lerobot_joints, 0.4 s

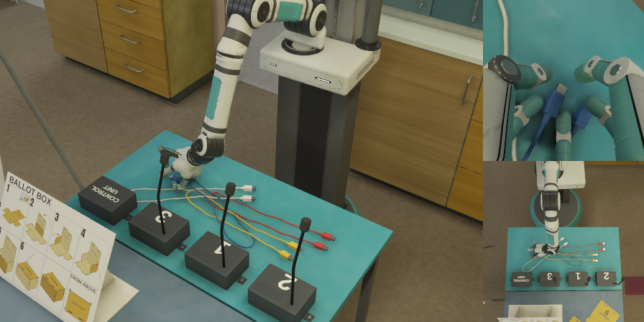R joints 3 59 98 115 -47 75, 564 -188 810, -5 -66 -75, -93 31 -20, 48, tips 0 -32 147, 30 -10 147, 19 26 146, -19 26 147, -30 -10 147. Torso joints 741. Base. Camera 1689 801 2053, -65 -42 -63, -54 84 -1
{"j1.pos": 2.7, "j2.pos": 58.7, "j3.pos": 98.3, "j4.pos": 115.5, "j5.pos": -46.6, "j6.pos": 75.4, "grip.pos": 30, "thumb_x.pos": 0.0, "thumb_y.pos": -31.9, "thumb_z.pos": 146.6, "index_x.pos": 30.3, "index_y.pos": -9.6, "index_z.pos": 146.5, "middle_x.pos": 18.8, "middle_y.pos": 25.5, "middle_z.pos": 146.2, "ring_x.pos": -18.6, "ring_y.pos": 26.0, "ring_z.pos": 146.8, "little_x.pos": -30.0, "little_y.pos": -10.0, "little_z.pos": 146.8, "t1.pos": 740.9, "forward.pos": 0.0, "left.pos": 0.0, "turn_left.pos": 0.0}

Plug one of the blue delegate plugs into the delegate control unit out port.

{"j1.pos": 6.2, "j2.pos": 56.7, "j3.pos": 99.2, "j4.pos": 121.5, "j5.pos": -39.7, "j6.pos": 67.4, "grip.pos": 30, "thumb_x.pos": 0.0, "thumb_y.pos": -32.2, "thumb_z.pos": 147.1, "index_x.pos": 30.6, "index_y.pos": -9.7, "index_z.pos": 146.7, "middle_x.pos": 19.6, "middle_y.pos": 25.8, "middle_z.pos": 146.7, "ring_x.pos": -19.6, "ring_y.pos": 25.8, "ring_z.pos": 146.7, "little_x.pos": -31.8, "little_y.pos": -8.8, "little_z.pos": 147.1, "t1.pos": 740.7, "forward.pos": 0.0, "left.pos": 0.2, "turn_left.pos": 0.0}
